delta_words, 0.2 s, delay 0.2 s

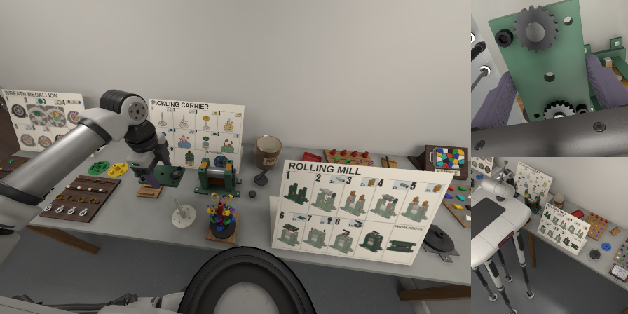R -230 388 305, 0 100 1, 12 -1 99, 72. Base. Head 9 46. Camera 1457, 0 72 70, 100 0 0

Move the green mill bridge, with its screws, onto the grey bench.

R left 75 down 28 near 39 tipaway 0 close 10 B500500500 E499500
